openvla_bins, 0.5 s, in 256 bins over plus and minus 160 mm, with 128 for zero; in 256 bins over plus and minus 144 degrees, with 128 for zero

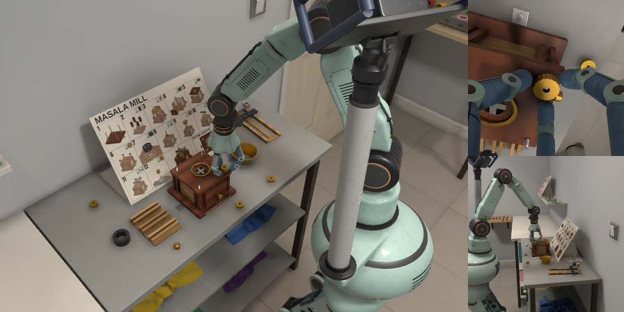R -31 33 1318, -1 73 69, 50 60 -62, 32, tips 0 -24 146, 21 12 147, -21 12 147. Base. Camera 1049, 2 -73 -68

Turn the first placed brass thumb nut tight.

129 128 128 128 110 112 30 128 135 128 124 126 128 134 125 128 128 128 128
